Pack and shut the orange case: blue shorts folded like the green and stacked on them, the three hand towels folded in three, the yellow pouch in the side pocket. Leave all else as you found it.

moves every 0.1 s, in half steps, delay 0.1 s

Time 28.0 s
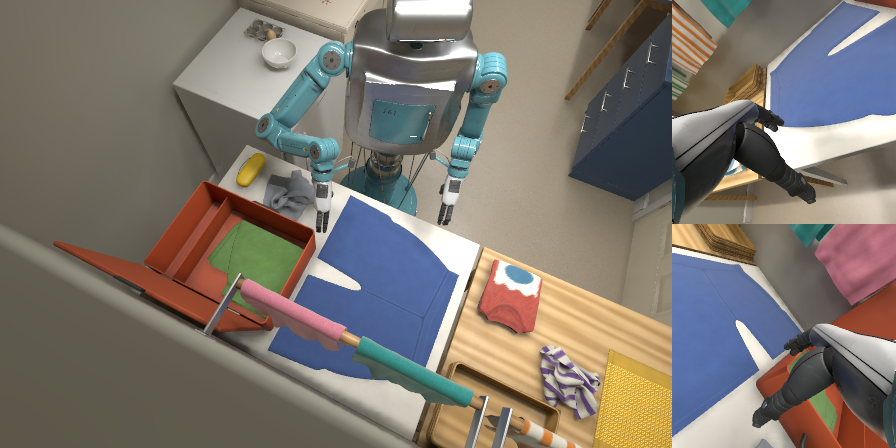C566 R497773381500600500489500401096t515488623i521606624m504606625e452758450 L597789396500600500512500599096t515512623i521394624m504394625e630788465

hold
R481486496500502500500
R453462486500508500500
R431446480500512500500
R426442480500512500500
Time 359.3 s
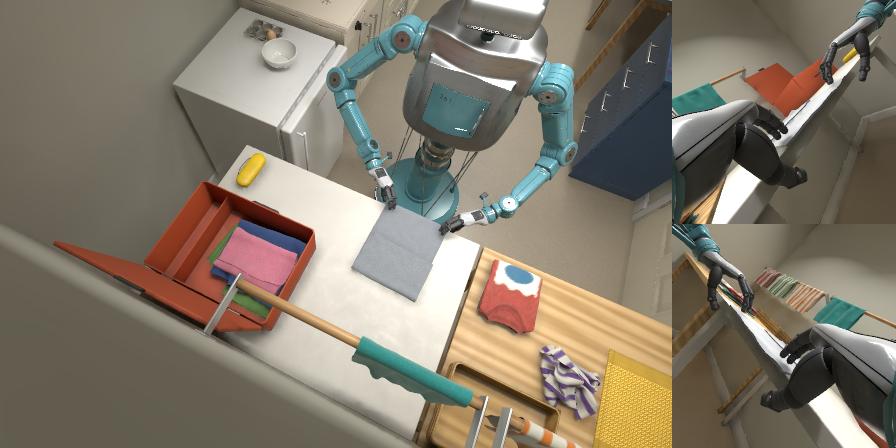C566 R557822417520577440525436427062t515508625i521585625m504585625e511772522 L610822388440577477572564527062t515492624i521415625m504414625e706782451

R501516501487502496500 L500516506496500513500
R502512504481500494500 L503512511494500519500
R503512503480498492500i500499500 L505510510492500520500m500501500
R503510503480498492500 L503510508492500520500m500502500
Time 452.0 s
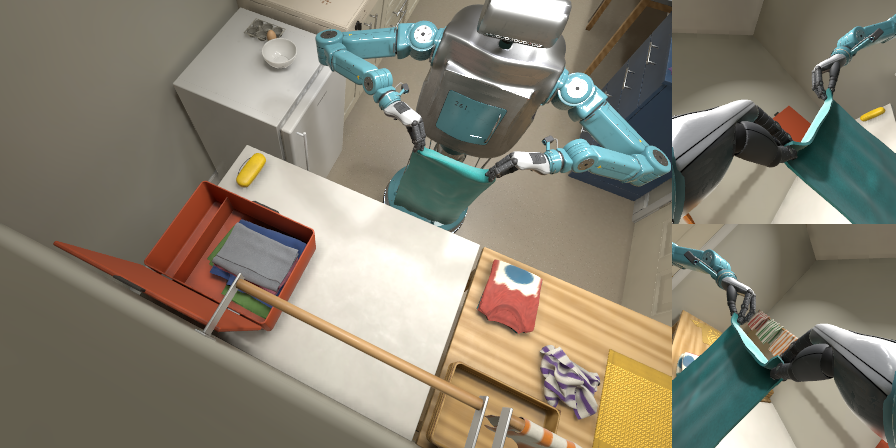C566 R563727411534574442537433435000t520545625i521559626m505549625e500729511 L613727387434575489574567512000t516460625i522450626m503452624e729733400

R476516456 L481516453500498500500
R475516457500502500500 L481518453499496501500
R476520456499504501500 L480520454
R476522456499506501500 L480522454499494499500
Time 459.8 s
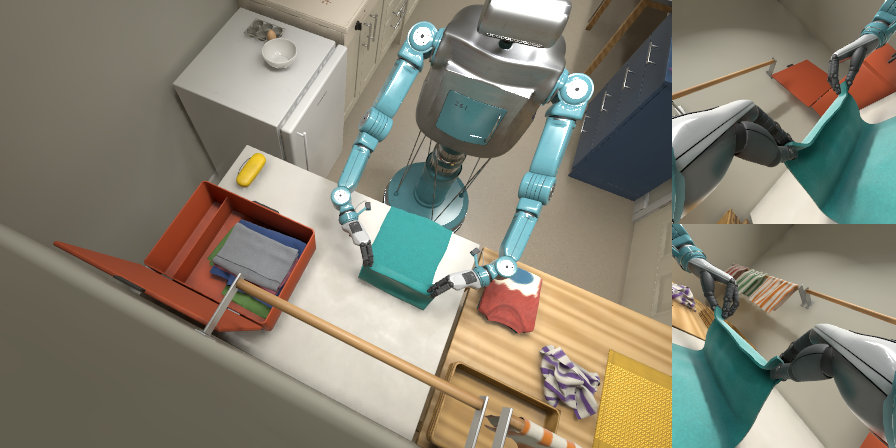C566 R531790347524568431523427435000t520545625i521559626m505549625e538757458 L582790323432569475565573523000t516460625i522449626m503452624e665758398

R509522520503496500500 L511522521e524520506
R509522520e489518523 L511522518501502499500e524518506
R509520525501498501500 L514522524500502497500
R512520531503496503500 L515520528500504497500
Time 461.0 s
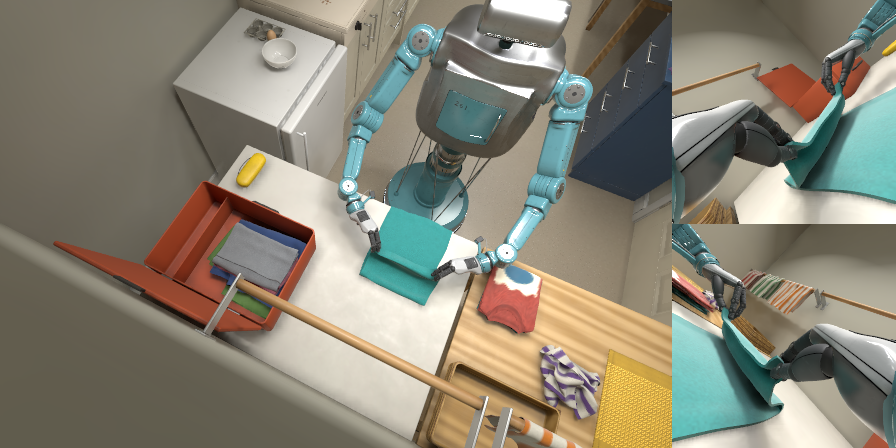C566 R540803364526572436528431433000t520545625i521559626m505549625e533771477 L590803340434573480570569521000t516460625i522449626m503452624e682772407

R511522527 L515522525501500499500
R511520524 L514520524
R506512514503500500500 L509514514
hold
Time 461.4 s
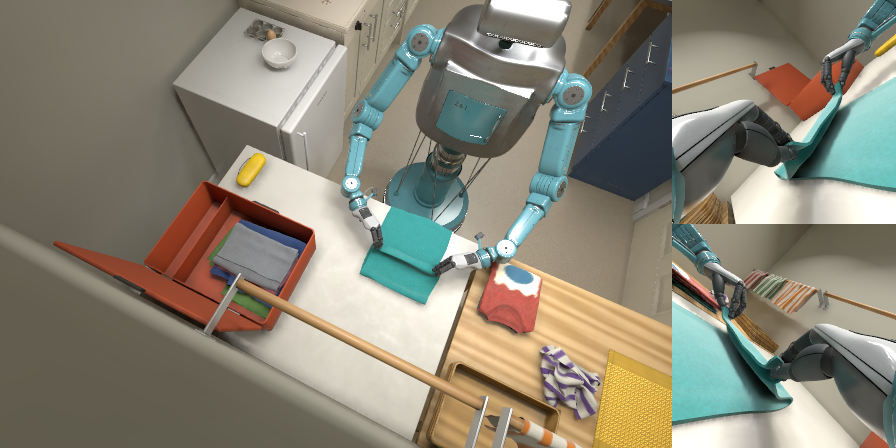C566 R542807369526573437528432432000t520545625i521559626m505549625e534774482 L593807345434573481570568521000t516460625i522449626m503452624e686775410

R497498500500500500500
L500500500
hold
hold
hold
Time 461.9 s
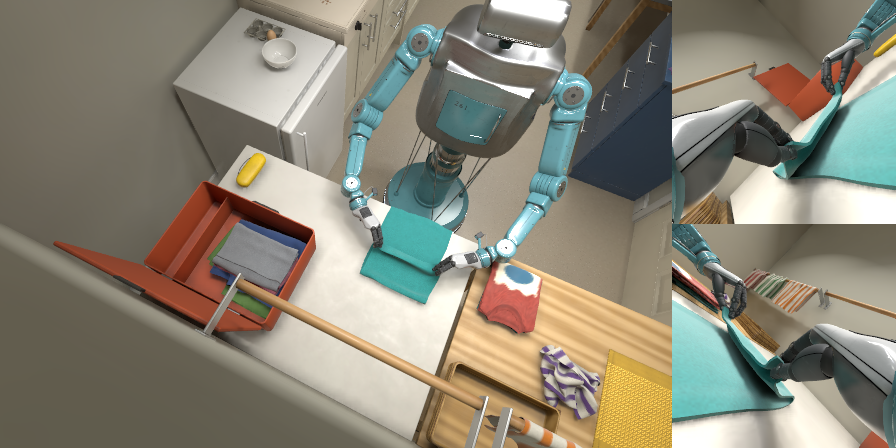C566 R542807369526573437528432433000t520545625i521559626m505549625e533774482 L592807345434573481570568521000t516460625i522449626m503452624e686775410

R501506499 L500506497
R501512499 L499510499
R501514499 L497514500
R501512499 L497514500
R501508499
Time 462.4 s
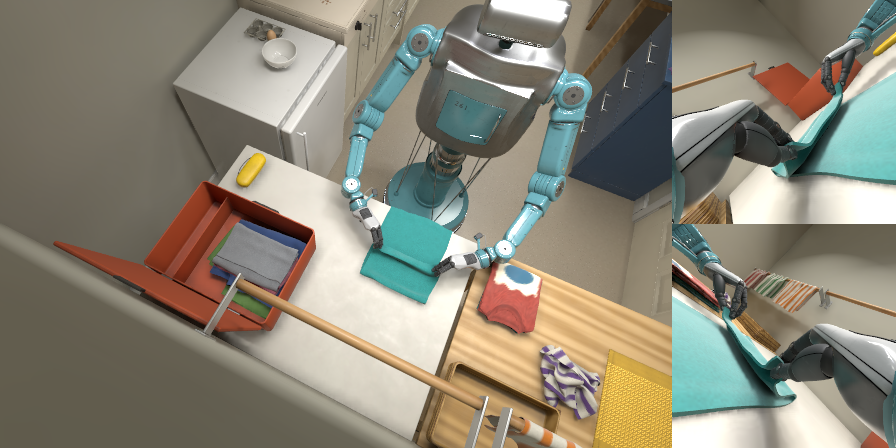C566 R542809369526573437528432433000t520545625i521559626m505549625e535775481 L592810345434573481570568521000t516460625i522449626m503452624e683776411

L500502500
hold
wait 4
R499500499
hold
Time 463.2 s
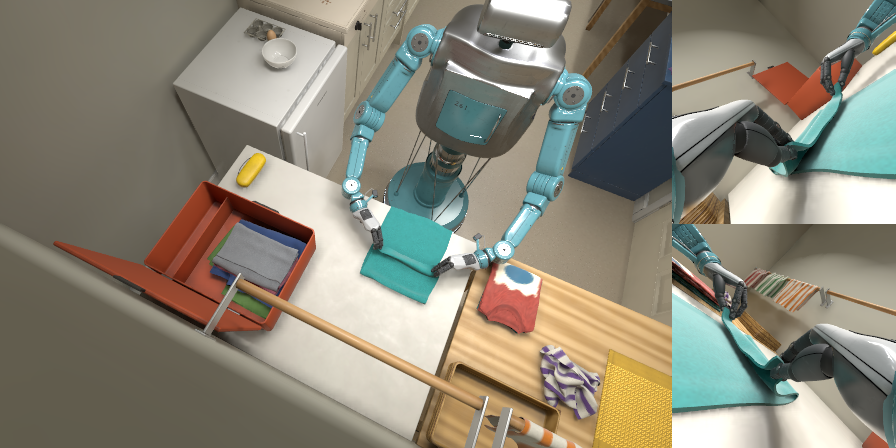C566 R542810368526573437528432433000t520545625i521559626m505549625e536775481 L592810345434573481570568521000t516460625i522449626m503452624e683776411

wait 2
Rt499528487i499481491m500495496 Lt502473487i498517492m501506497
Rt497508495i500494496m499507499 L501500501t501491495i499502498m501493500
R500498503t496484500i500509499m499515501 L503500503t499512500i500485501m500479502
Rt496480500i500513499m499519501 L503500503t500521500i500483499m500475502
R499500504t495473499i500514500m500517501 Lt500524501i500480499m501478501
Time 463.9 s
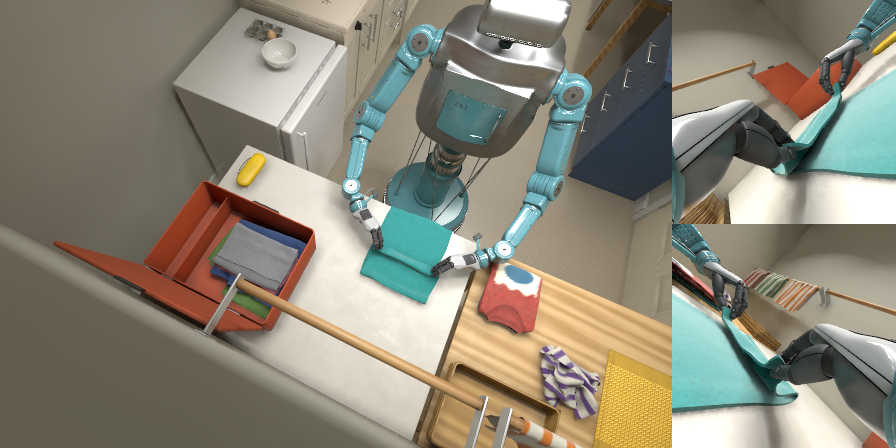C566 R542810368526573437528432433005t518541624i521562625m504559624e535775481 L592810345434573481570568521007t515463624i521441626m504441625e684776411

R500502503t498483499i500509500m500512500 L500500503t500514500i500484498m501487499
R500500503t499491499i500503500m500506500 L503500503t500504500i500493500m501497500
R502500504t500498500 L503500503m500501500
Ri500499500 L503500503i500502501
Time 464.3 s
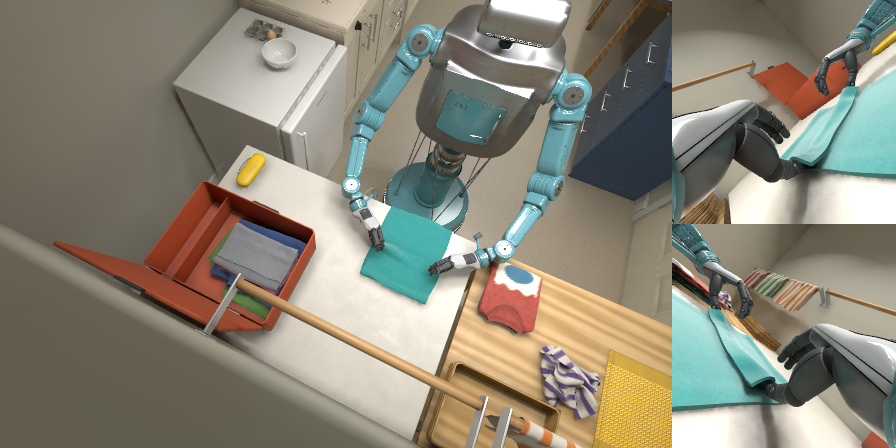C566 R542810369526573437528432433039t515520624i521574625m504573625e535775482 L593810345434573481570568521041t515481624i521424625m505424625e685776411

R500500503 Lt500499500i500502500
R500500503 L501500501
R500500503 L501500501m500501500
R500500503 L503500503
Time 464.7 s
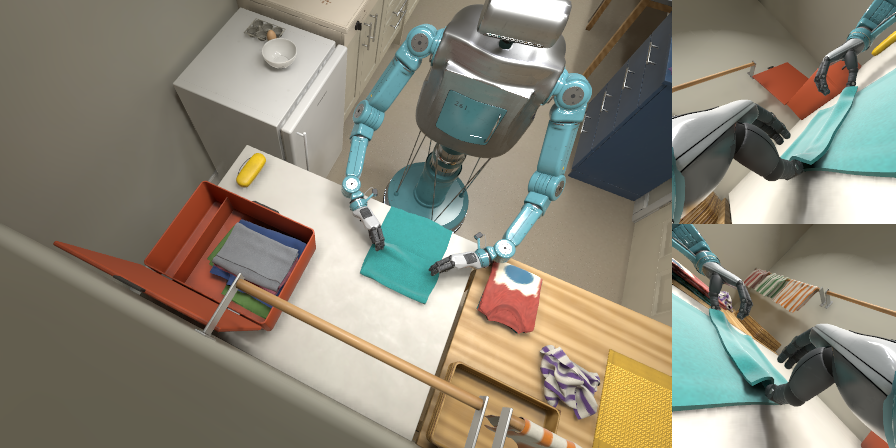C566 R542810370526573437528432432039t515520624i521573625m504574625e535775483 L593810346434573481570568521039t515480625i521427625m504426625e685776412

R500498506 L504498504
R499496521504502501500 L516494512501498496500e538496497
R500492538507502504500 L529490524503498491500
R499490548510502504500e448480556 L538488530502498489500
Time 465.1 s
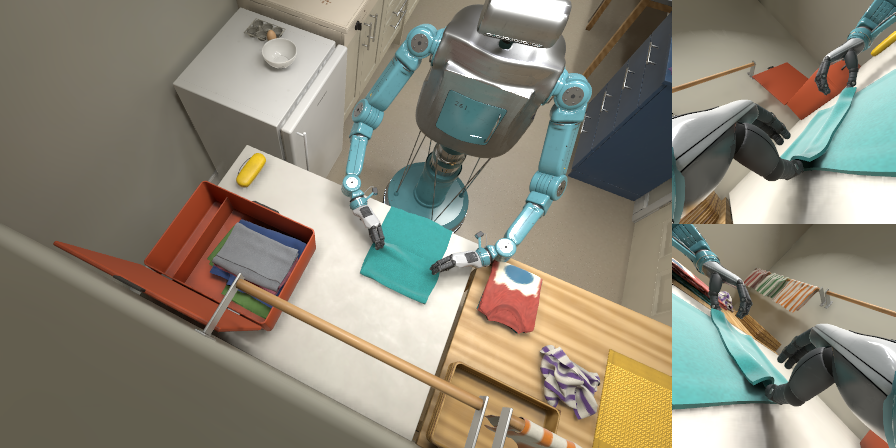C566 R542809373525575438528433431039t515520624i521573625m504574625e531775488 L595809348436575481571567522038t515480625i521427625m504427625e693776411

R500488550510502504500e444470551 L538488530502498489500
R499488548510504504500e445464547 L538490530504496490500
R502490545510502504500e449460540 L535490530504496490500
R508486535509502503500e454456526 L524488530503498491500
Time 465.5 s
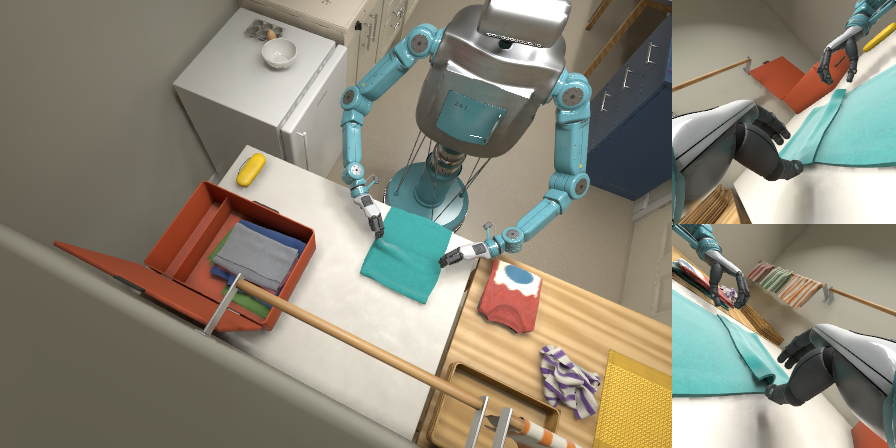C566 R542807383521580443528439426039t515520624i521573625m504574625e520768498 L604808354443580481576560525038t515480625i521427625m504427625e707770410

R515486528507502501500e458454513 L511486529503498494500
R521486525507502501500e468462511 L504486531504498496500e527474489
R523484525e489492520 L505484532504500496500e521494506
R531478529507502501500e515524533 L506478541503498494500
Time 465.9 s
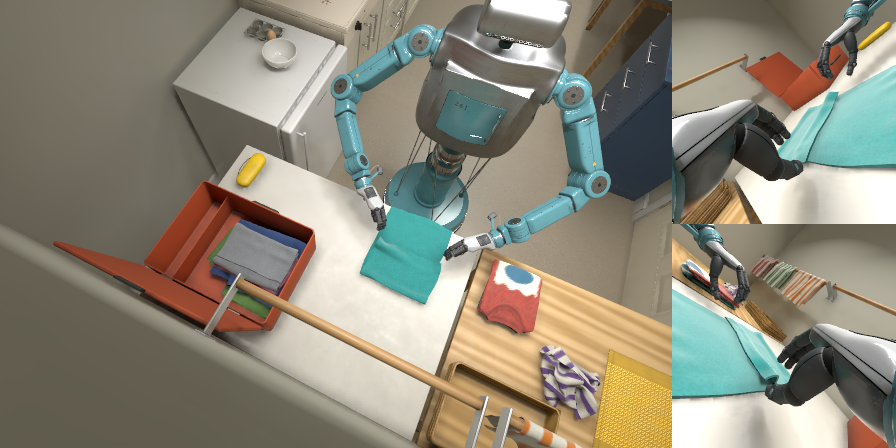C566 R545805389519583447528444422039t515520624i521573625m504574625e514761501 L606805360447583481578556527038t515480625i521427625m504427625e713764408

R532476536509504503500e527540542 L506474549503496491500
R534474540510506504500 L507472554504494490500
R534474543510506504500 L510474553504494490500
R537470543510506504500 L509472555504496490500
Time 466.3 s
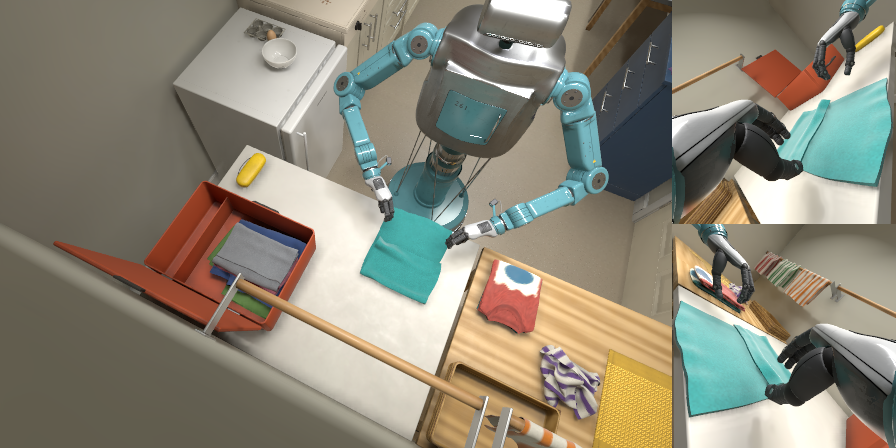C566 R552800397516586452527449418039t515520624i521573625m504574625e519769510 L608800371453586482581551531038t515480625i521427625m504427625e716771417

R537472543510504504500 L509472555504496490500
R525480529507504501500 L507480537504496493500
L502492516
hold
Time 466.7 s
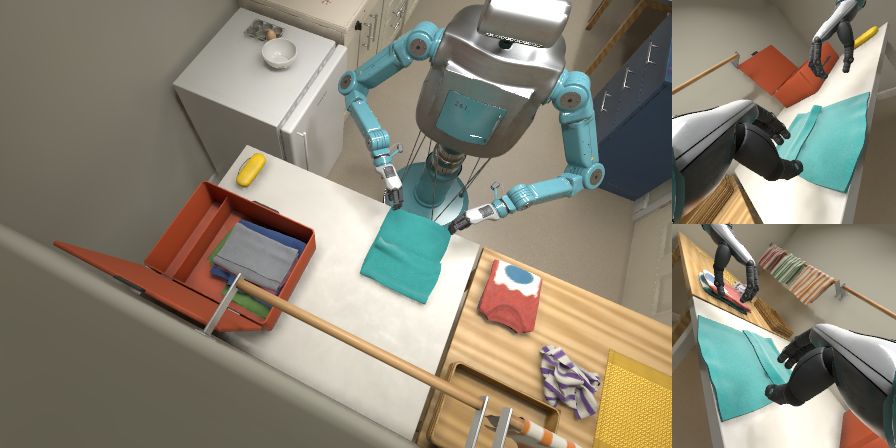C566 R558795404513589456525454415039t515520624i521573625m504574625e522771514 L610795380458589483582545534038t515480625i521427625m504427625e717773421

hold
L500500500
R503506503499502501500t500495500i500506500m500505500 L503506503499498501500t500504500i500495500m500495500
R505520510494506500500t500493500i500507500m500507500 L505520510496494504500t500507500i500493500m500493500
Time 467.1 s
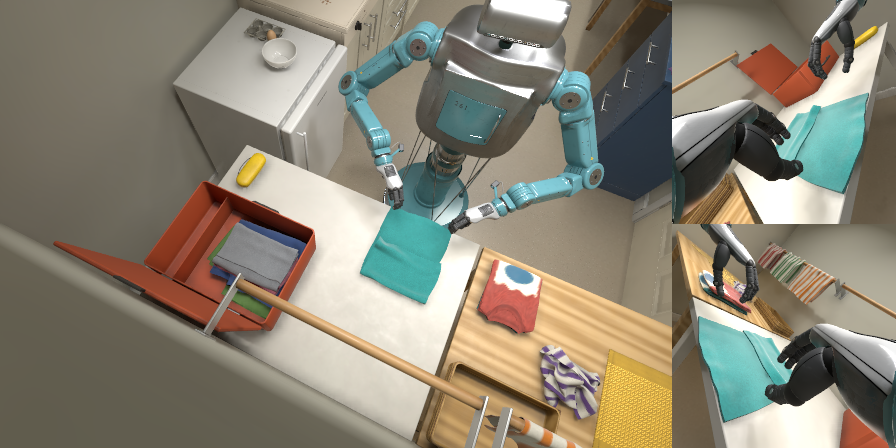C566 R558795404513589456525454415039t515520624i521573625m504574625e522772514 L610795380458589483582545534038t515480625i521427625m504427625e717773421

R509532517491510497500t500494500 L506532517495490509500
R511538518490512499500 L508538521495486509500
R512538517490514499500 L508540521495486509500
R511540518490514499500 L508540518495486509500
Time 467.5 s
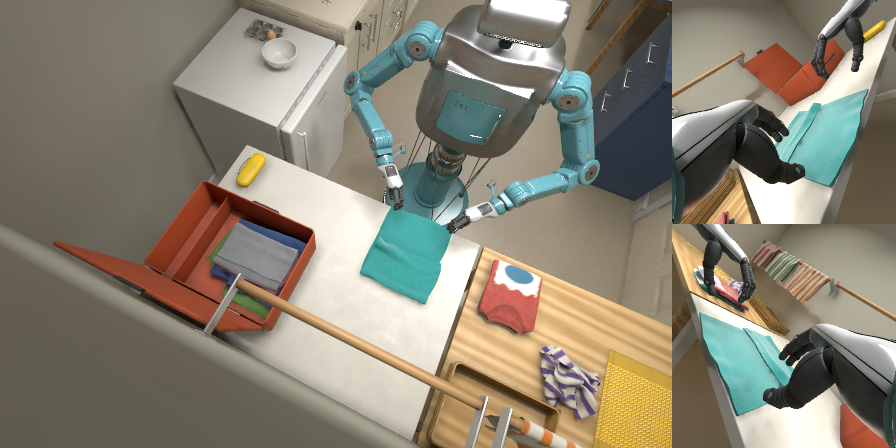C566 R560801407510586450519449416052t515514624i521580625m504580625e531778521 L611801383455586477577551539051t515486625i521420625m504420625e718779434

R511540518489514498500 L508540518495486509500
R511538518489514498500 L508538518495486509500
R511538518490514499500 L508538518493486510500
R511540518490514499500 L508540518493486510500
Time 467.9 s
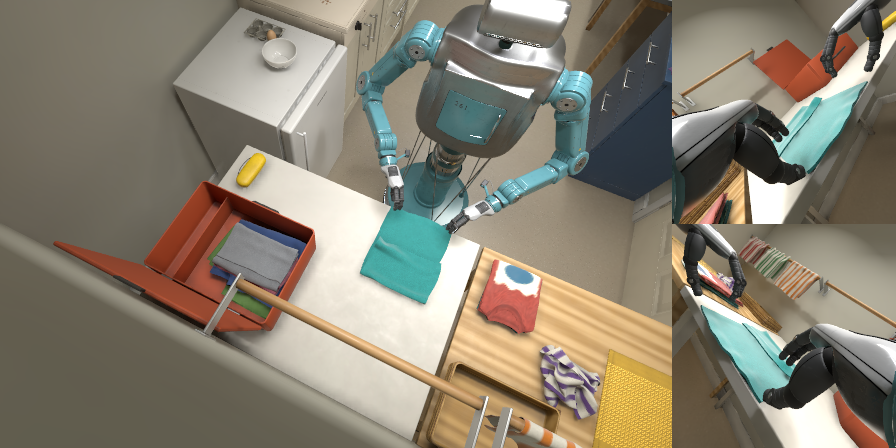C566 R562809410507582443509442419052t515513624i521580625m504581625e544784529 L613809386452582469569557544052t515487625i521420625m504420625e715785448

R509538514490514499500 L506538517495488509500
R506532508492510500500 L503532511495490506500
R504528501493508502500 L500528506496492504500
R503526500493506502500 L499526501496492504500
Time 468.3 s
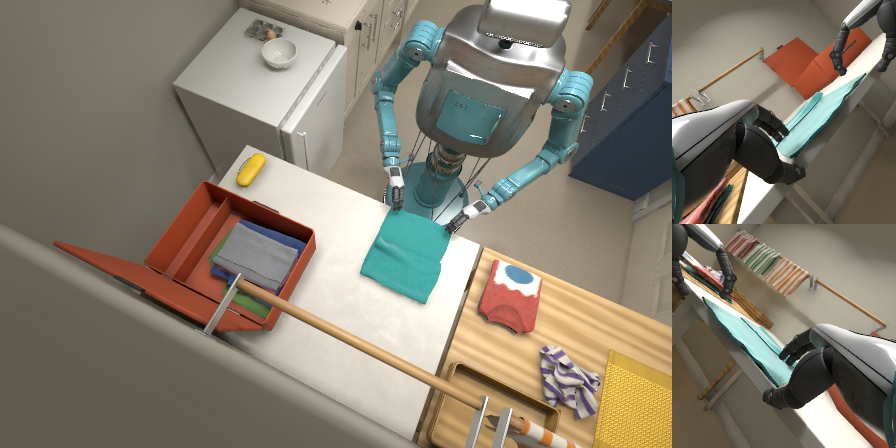C566 R563816413502578437502437422052t515513624i521580625m504581625e556787533 L614816389450578462562563547052t515487625i521420625m504420625e711787460

R503526500494506500500 L497526500496494504500
R501526499493506499500 L499526501496494504500
R503524500492506500500 L500524503496494507500
R504516504486504500500 L500516506492496512500
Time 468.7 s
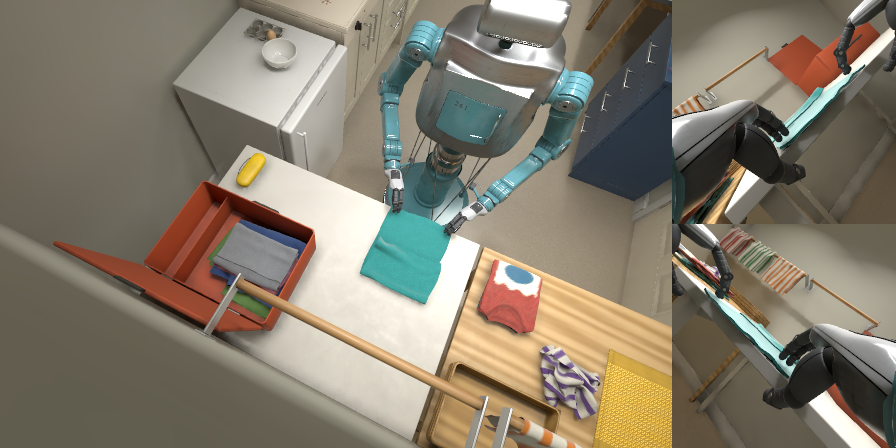C566 R563822412499574433499433426052t515513624i521580625m504581625e562788533 L613822389449575457557566548052t515487625i521420625m504420625e707788464

R504508507483502501500 L502510507488498513500
R502508507480500501500 L502508507486500515500
R503508506480500501500 L502508507486500515500
R506508505480500501500 L502508507486500515500
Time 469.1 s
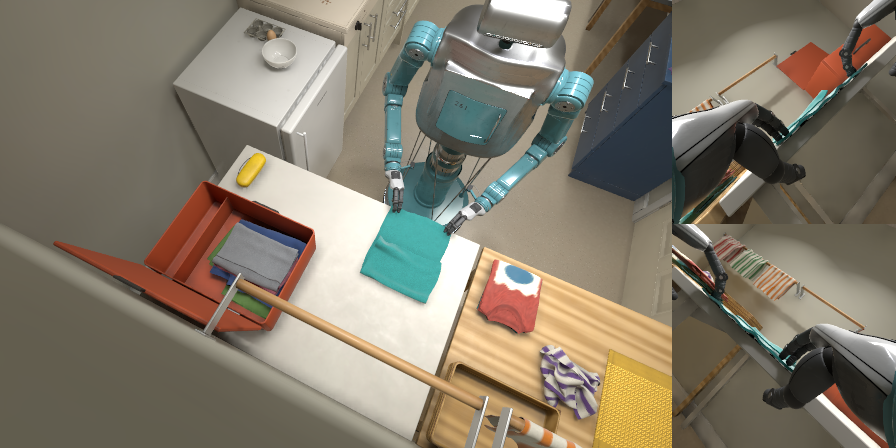C566 R564823413498565424499424435053t515513624i521581625m504581625e565788533 L613823390443565451550576542052t515487625i521419625m504419625e706789467

R504508507480500501500 L504508507488500516500
R503508506479500499500m500499500 L503508506488500516500
R503506503482500499500 L500506506489500512500m499501500
R501504501 L500504503493500507500i500502500
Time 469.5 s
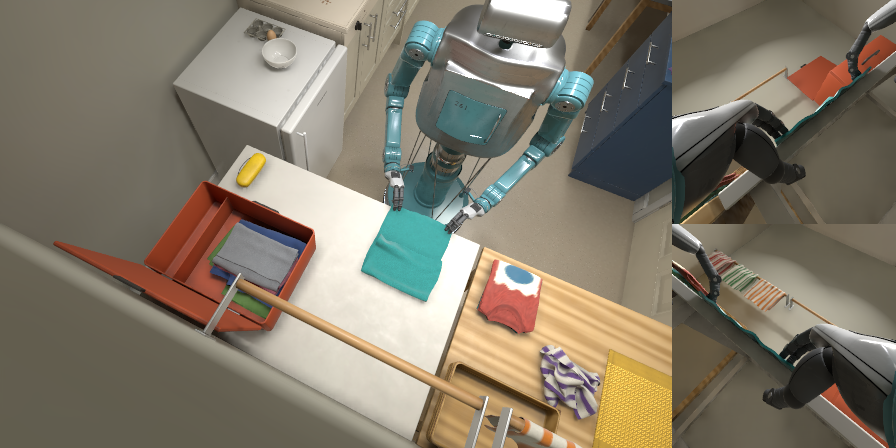C566 R565824414498553416498415447053t515513624i521581625m504581625e567789531 L614824391436554445541584535053t515487625i521419625m504419625e704789467

Ri500498501
hold
Lm500502500
Rt500502500i500498500m501498500 L500500500t500498500i501503500m501503500
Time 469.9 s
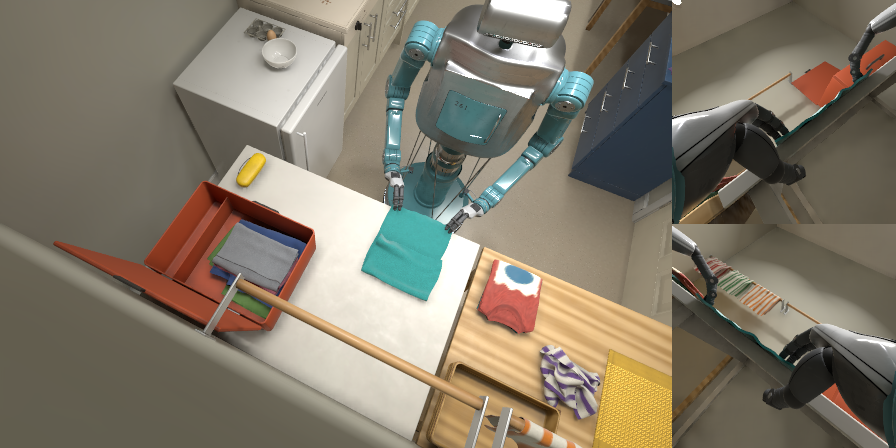C566 R565824414498551414499414449053t515513624i521581626m504581625e567789531 L614824391435551444539586533052t515487625i521419625m504419625e703789467

R500500500t500505500i500494499m500495500 Lt500495500i500505500m501505500
R501498499500500500500 L500498500i500505500m500505500
R501496499t500505500m500495500 L497496500t500495500i500505500m500505500
R501496499t500504500i500495500m500495500 L497496500t500496500i500505500m500506500
R500496500i500495500m500495500 L497496500t500496500i500505500m500506500
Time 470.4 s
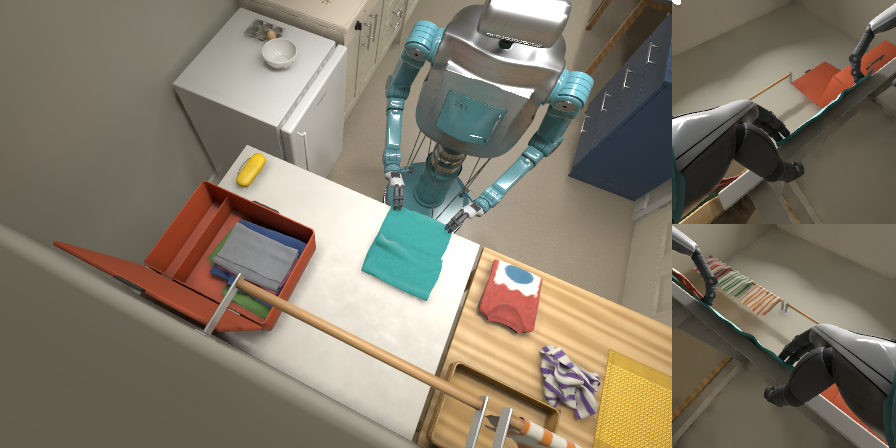C566 R565823414498551414498414449044t515518624i521577625m504577625e567789531 L613823391435551444539586533043t515482625i521424625m504423626e703789467

R500496500499500501500t500503500i500495500m500495500 L500496500499500501500t500496500i500505500m500506500
R501496499t500503500i500495500m500494500 L500496500t500496500i500505500m500506499
R501496499t500503500i500495500m500494500 L500496500t500496500i500505500m500507499
R501494499499500499500t500503500i500495500m500494500 L497496500t500495500i500506500m500506499
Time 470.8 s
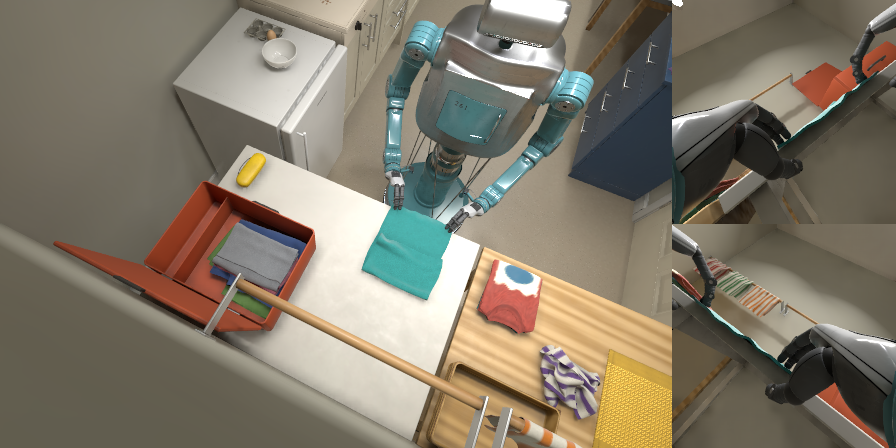C566 R565822414497551414499414449036t515522624i521572626m504572626e568789532 L613822391434550444538586533034t515477625i521429626m504429626e704789467

Rt500503500i500494500m500494499 L497496500t500495500i500506500m500506500
R501496499t500504500i500494500m500494499 L499496501t500495500i500506500m500506500
R501494499i500494499m500494499 L500496500499500501500t500495500i500506500m500506500
R501494499499500501500t500504500i500494500m500494500 L500496500t500495500i500507500m500506500
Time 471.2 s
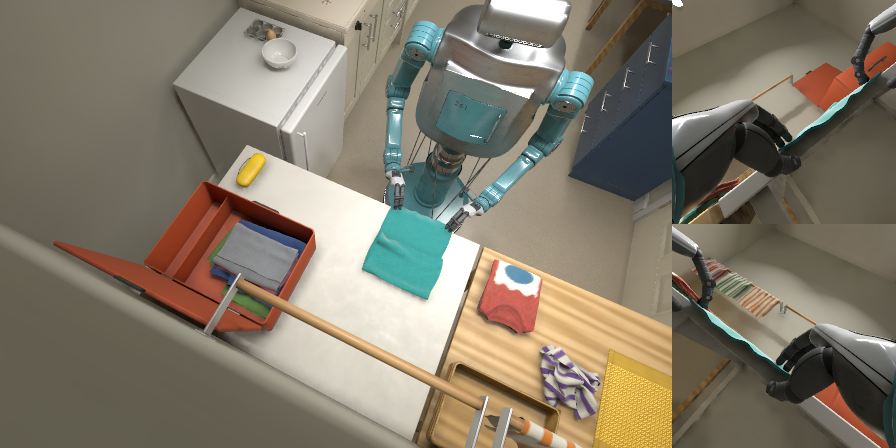C566 R565821414498550413499413450026t515525624i521566626m504566625e568789532 L613821392434550444538586533023t516472625i521435626m504434626e704789467

Rt500504500i500494500m500495500 L499496499t499495499i500507499m500507499
R501496499t500504500m500495500 L497496500t499495500i500507499m500507499
R501494499499500499500t500504500i500494499m500494499 L497496500t500496500i500507499m500507499
Rt500504500i500493499m500494499 L499496499499500501500t500496500m500506499
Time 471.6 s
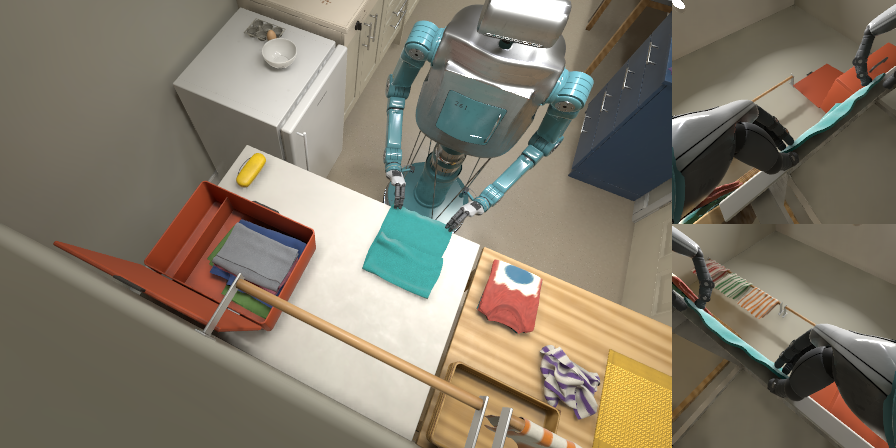C566 R566820413497549413499413451017t515530624i521560626m504561626e568789532 L613820392434549443538587532010t515466624i521442625m504440626e704789468

R500496500t500504500i500494500m500494500 L500496500t500495500i500505500m500506500
R501494499t500504500i500496500m500495500 L499496499t500495500i500505500m500506500
Rt500504500i500495500m500494500 L497496500t500495500i500505500m500506500
R500498500t500504500i500494499m500494499 Lt500494500i500506499m500507499
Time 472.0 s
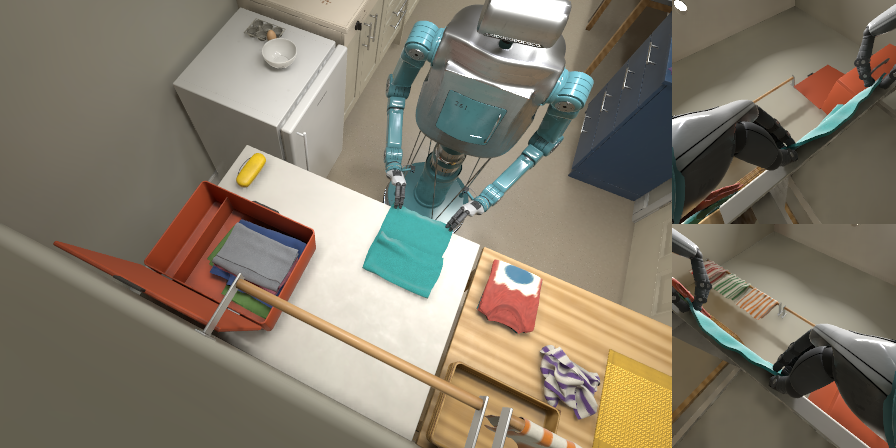C566 R566819413498549413499413451006t516534624i521554626m504556626e568789532 L612819391434549443537587531002t515463625i521446626m504445627e704789468

Rt499505500m500494499 L500498500t500492499i500507498m500508498
Rt499505500i500494499m500493499 L500500500t500492497i499506498m501505497
Rt500507500m501495499 Lt502479493i498513495m501509496
R499502499500500500500t500505499i499496499m501496498 Lt503469486i497520491m502512493
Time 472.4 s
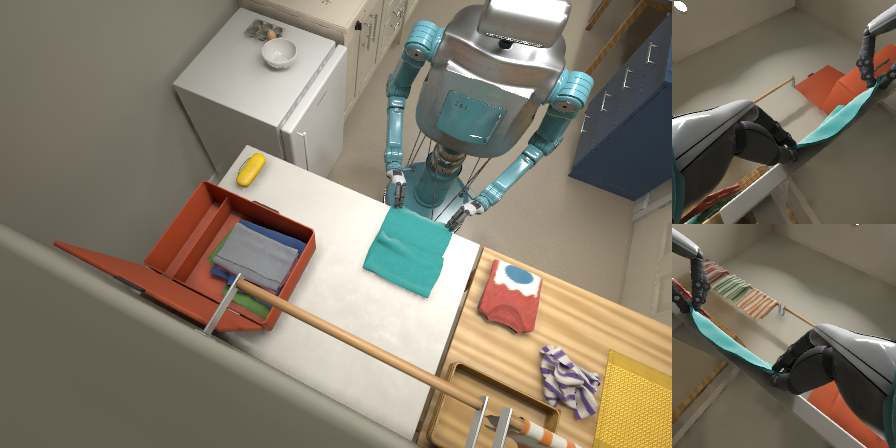C566 R566819413498549413499413451002t515536625i522551626m503552627e568789532 L612819392434549443537587531001t515463626i522448626m504447627e704789468

Rt501518494i498489496m501491496 Lt504465484i497523489m501514493
Rt503529488i497481492m501487494
Rt504534484i497478489m501485493
R500504500500500500500
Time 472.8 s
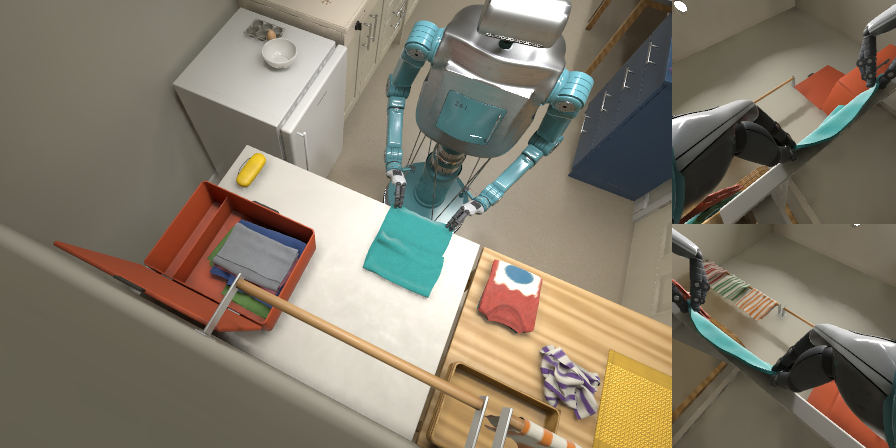C566 R566818413498548412499412452000t515537625i521549625m504551627e568789532 L612819392434548443537587531000t515461625i521449626m502448626e704789468

Rt504534484
hold
hold
R506490508510500495500 L506490508510500495500
